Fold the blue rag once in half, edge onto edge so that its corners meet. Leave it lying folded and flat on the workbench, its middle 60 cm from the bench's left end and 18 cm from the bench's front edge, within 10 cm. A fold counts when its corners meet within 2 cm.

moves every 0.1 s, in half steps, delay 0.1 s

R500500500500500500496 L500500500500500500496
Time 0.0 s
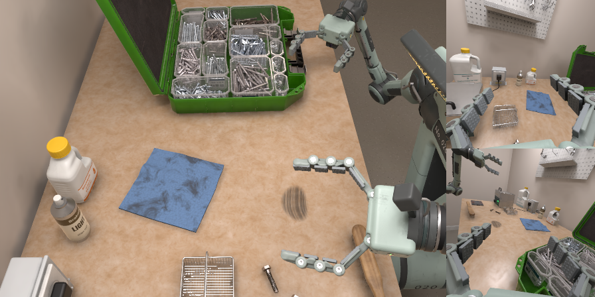C549 R551662464442510419418498558116e627731511 L518621329405515528520461590116e588678261

R499484494498496500500 L499500516500498498500
R496462485496490499489 L499502542501492496489
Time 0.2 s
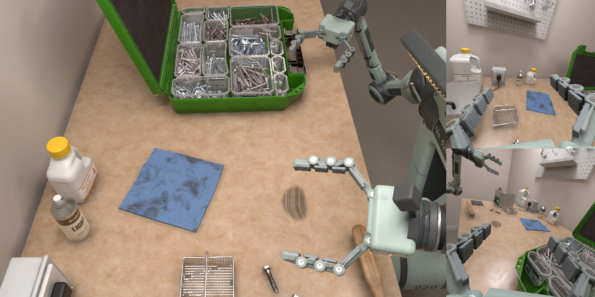C549 R551662464443510419418498557116e627731511 L518621330405515527520461590116e588678261

R492440474494484497500 L497504570499488496500
R490424464492478497480 L496506590497486495480
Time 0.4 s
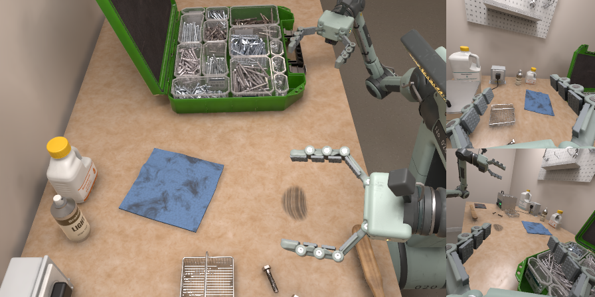C549 R551656462447509416415500553115e624728514 L518621336404517524516461591116e582676263

R485418453491476494500 L492510598494486497500
R482420447487478490485 L488514599492488501484
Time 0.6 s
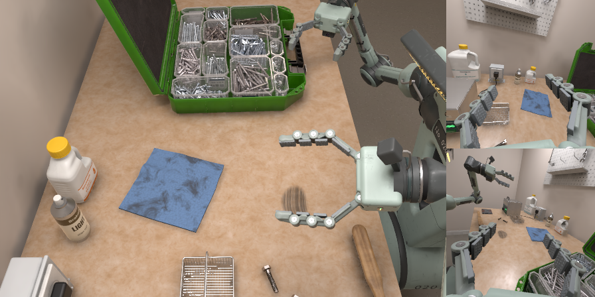C549 R549648457455507411411503545096e619719520 L517622346403519518510462592097e571670271

R482424436486480486500 L483522596489490502500e439444565
R479434430486482484500 L476528589487492504500e458446558
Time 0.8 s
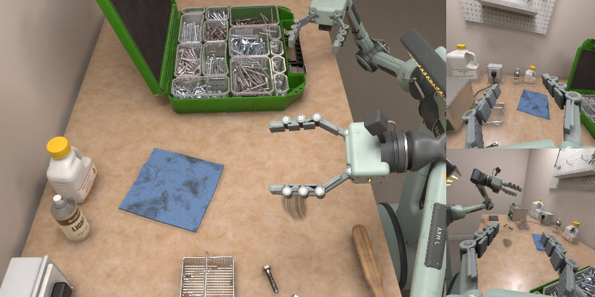C549 R547639451463505407408509537087e615708526 L516624357403519513506465594087e561663280

R478450434488488484488e495394532 L475530571485494506488e465468551
R478470446490494486500e505408521 L476530551485500504500
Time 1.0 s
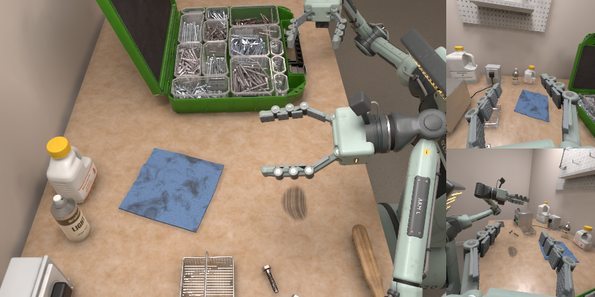C549 R545632443470504405406516530085e612696531 L513627367402517508503471596085e556657287

R481482456492498489500e496442510 L480528535488502502500
R480486458494498489500e466476497 L479526531487502504500
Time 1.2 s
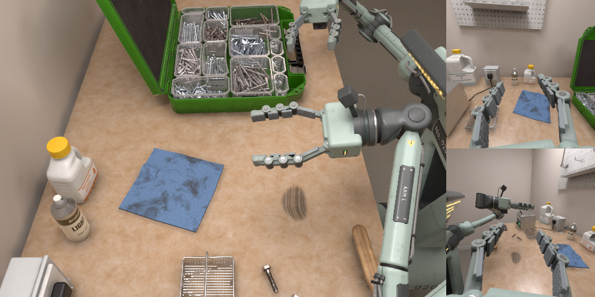C549 R542630438472503404407522528074e613685533 L511630372402516507503476597075e553655292

R475490452494500487488e439500486 L472532534483502503488
R465498430495504481500e422502479 L460548536479506505500
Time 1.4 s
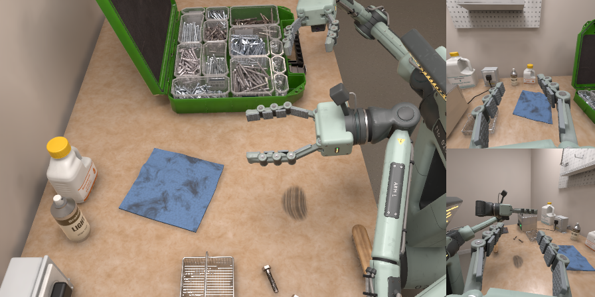C549 R540628433473502404408527527073e609681533 L508633376401514506504481598073e551656294

R455510414498510475482e417492475 L452560535473510506481
R449526411502518476500e432482479 L448568522471514503500
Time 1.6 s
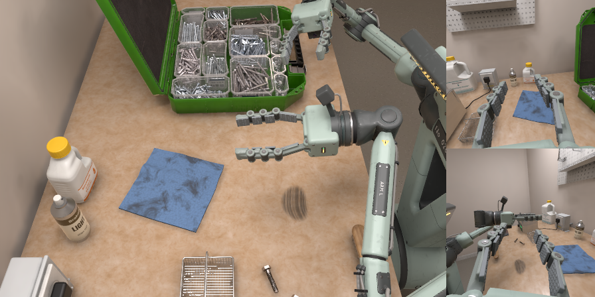C549 R535628425471503404411535528060e601682531 L503639380401513507506490599061e550657296

R450540421505524481484e448472482 L447568512473518502484
R452548436508528485500 L451564500478520499500
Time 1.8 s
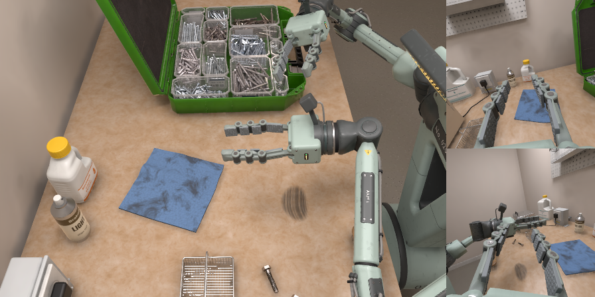C549 R529632416464507407417542535049e593680528 L498646382401513511511502599049e550661295

R454554448514530488488 L459560491483520493489
R456556461516532490500 L466552486485520490500
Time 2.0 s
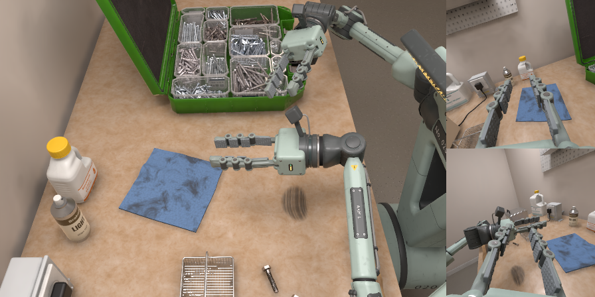C549 R524638409455513412423545546039e588676526 L492654382403515517519510598040e552665290

R458554469517532493500 L468546485488520488500
R461552478519530495500 L472540485492520487500
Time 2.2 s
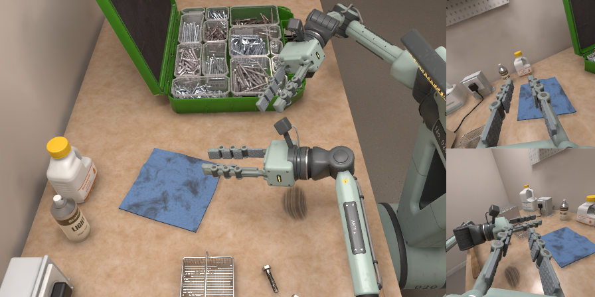C549 R519644406445520419431545557033e583673524 L489659381405520523526514596034e556668286

R462550486521530495500 L477538482492518485500
R465550490523528494500 L481534481492516485500
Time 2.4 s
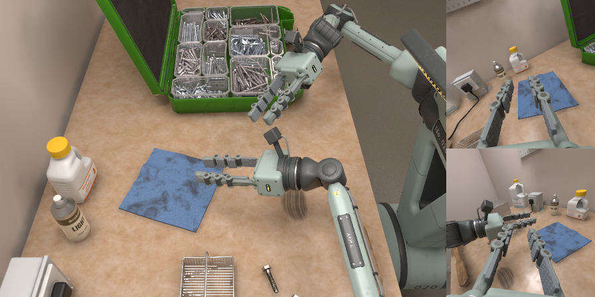C549 R514649404437527427439541568034e578671521 L486663379408526529534515593034e559669282

R466548495523528494500 L482530483495516483500
R465548501525526494500 L484528483497516479500
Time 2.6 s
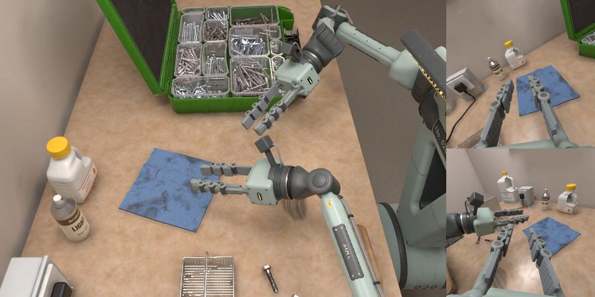C549 R510655403431535437448536577034e573670517 L483667377412532534540516590034e562669278

R467548503526524492500 L487526482495516479500
R468546507526524490500 L489524482495514479500
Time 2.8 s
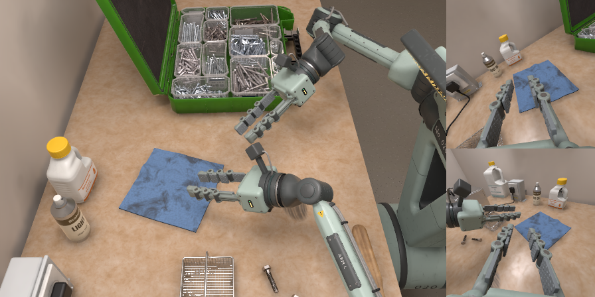C549 R506660403426542448457530585033e568668513 L482670375417540539547513587034e564669276

R468546509526524488500e464470460 L491524480496512477500
R470544511526522488500e466474458 L493522481494512475500
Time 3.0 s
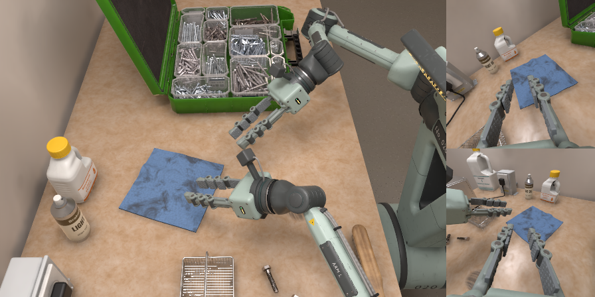C549 R503665404424550459466523591034e563666509 L480673373422547542552511584034e566668275

R471542516527520486500e468476456 L493520483494512473500
R471542518525518484500 L494518485494512473500
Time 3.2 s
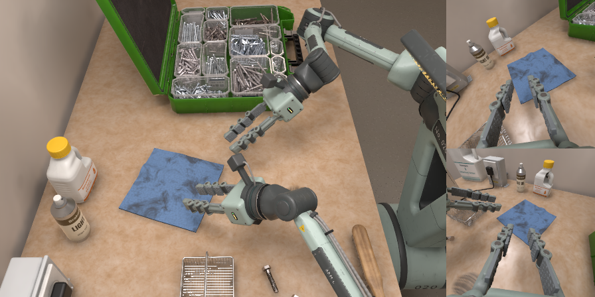C549 R499670406423557471475515596034e559663504 L480675371430556544557508582034e566667275

R473540518523516483500 L496516485492510474500
R479532517519512485500 L498512486493506479500
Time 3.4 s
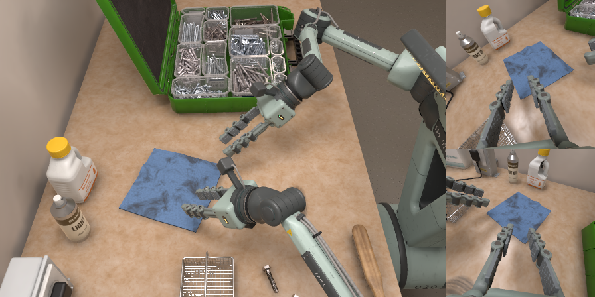C549 R496675408426565482482507598033e556661500 L479677369438564546561503579034e565666276

R486522512514508490500 L500508490494504485500
R495510505507504495500 L501504496497502491500
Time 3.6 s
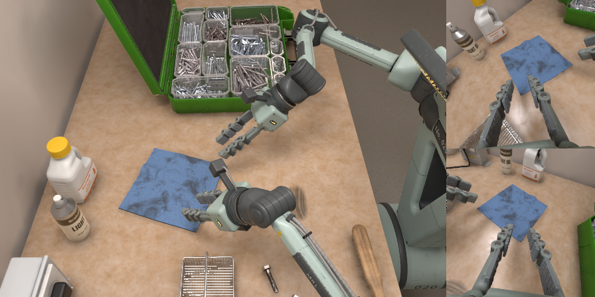C549 R494678410429570489487502599034e554660497 L479679368444569545563501577034e564665277

hold
R500500500
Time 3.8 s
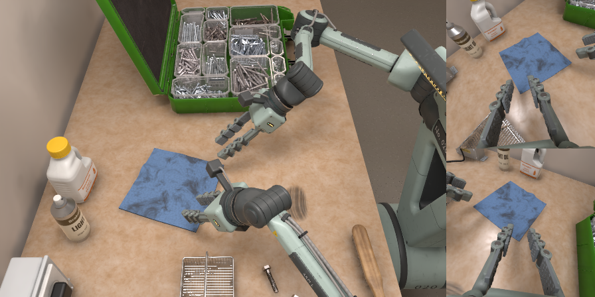C549 R494679410430571491488500599034e553659495 L479679367446571545564500577034e563664278

hold
R498506500 L498506502
R492520499 L495520505
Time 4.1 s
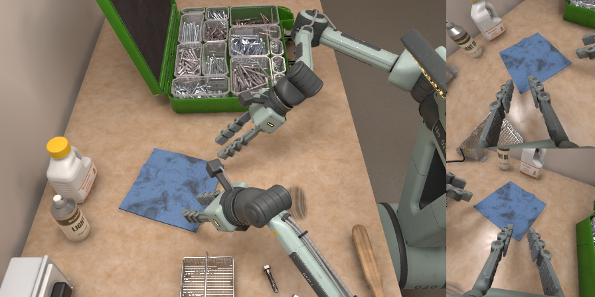C549 R494679410430571491487500599033e553659495 L479679367446571545564500577034e563664278

R486536498 L491536509
R480548497 L484548512
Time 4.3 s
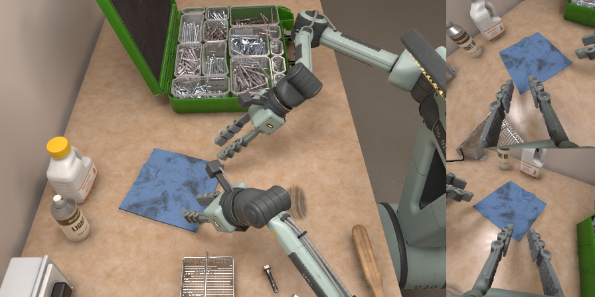C549 R493681410430571491487500599034e553660495 L478681368446571545564500577034e563665278

R480552497 L484552512
R484550497 L489550508e498514502
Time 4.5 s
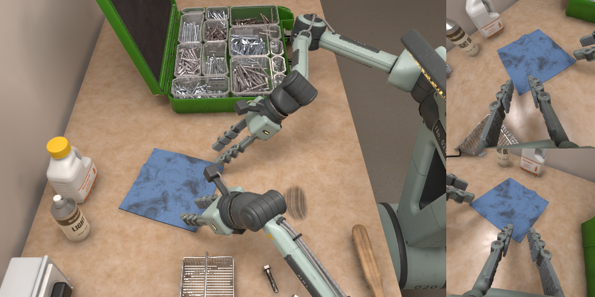C549 R491686409430571491487500599034e553663495 L477686369446571545564500577034e562667279

R490542498 L493542505
R498530500 L498532502
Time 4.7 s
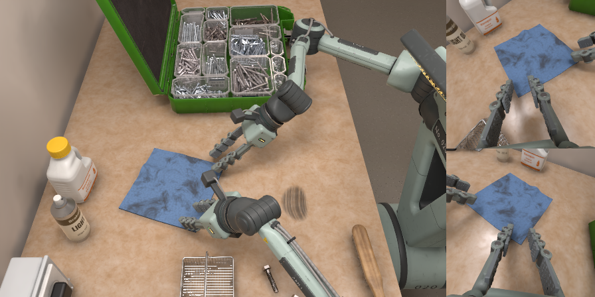C549 R489692409430571491487500599033e552666495 L475692370446571545564500577034e561669279

R500520500 L500522500
R500514500 L500514498
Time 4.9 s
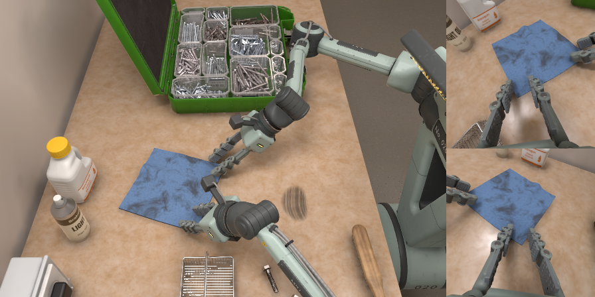C549 R489695409430571491487500599033e552668495 L475696371446571545564500577034e561670279

R500510500 L500510498
R500510500 L500510500
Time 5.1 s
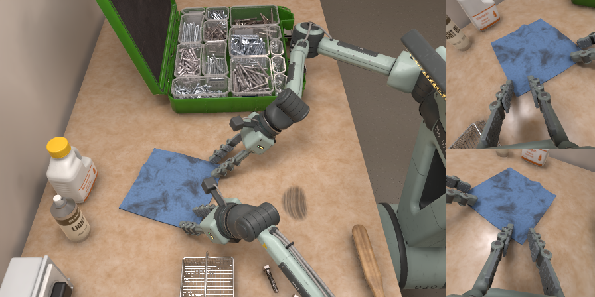C549 R489696409429570491488500599033e552669496 L475696371445570545564500577034e562671279

hold
hold
R500508498500500498492 L502508498498500498491
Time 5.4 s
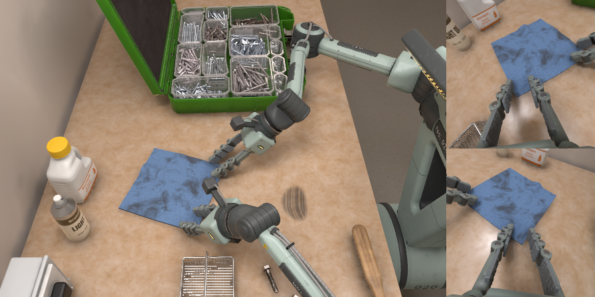C549 R489696409429570491488500599033e553669496 L475696371445570545564500577034e562671279

R502504498500500498490 L502504498498500498490
R502504498503500496490 L502504500498500498490
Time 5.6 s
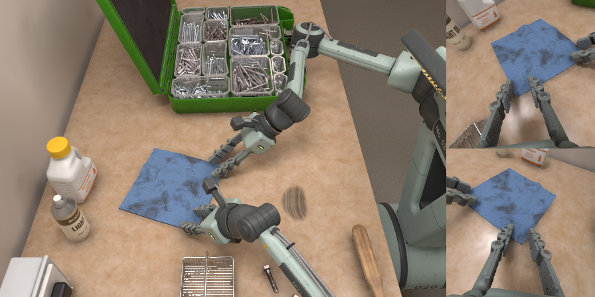C549 R489696409429570491488501599034e553669496 L475696371445570545564500577034e562671279

R503504496 L502506500
R503506496500500498490 L502506500498500500490
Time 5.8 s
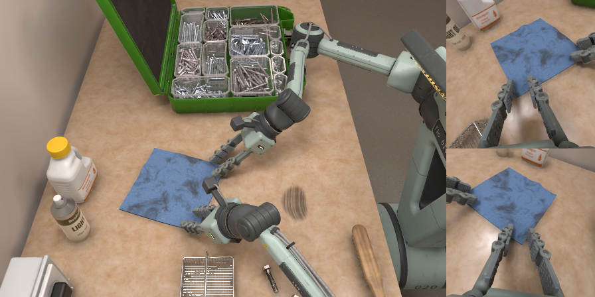C549 R489696409430570491488500599028e552669496 L476696371445570545564500577025e562671279

R502506500500500500490 L502506498498500500490
R502506500500500498490 L502506498500500500490
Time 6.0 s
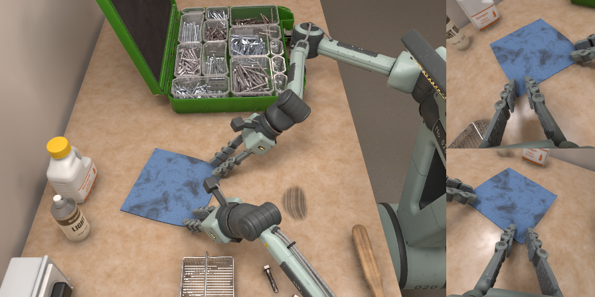C549 R489696408429570491488500599024e552669495 L476696371445570545564500577018e562671279

R502508498500500498490 L500506498500498500493
L500506498498498498495
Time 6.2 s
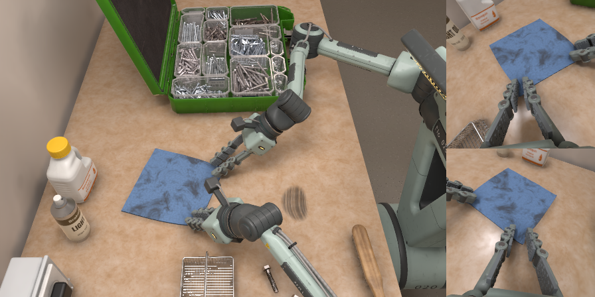C549 R489696408429570491488501599022e552669495 L476696371445570546564500577009e562671278

R502506500502500498491 L502506498
R502506502502500498493 L501506496
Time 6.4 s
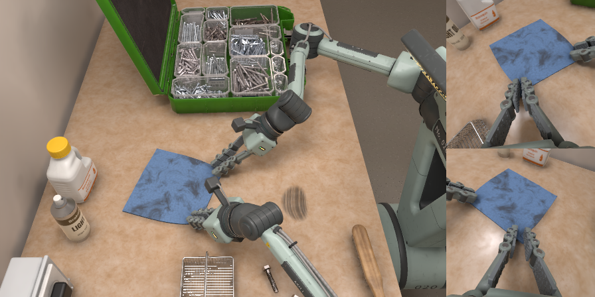C549 R489696408429570490487501599015e552669495 L476696371445570545563500577005e562671278

R502506502502500498493
R502506502500500498493
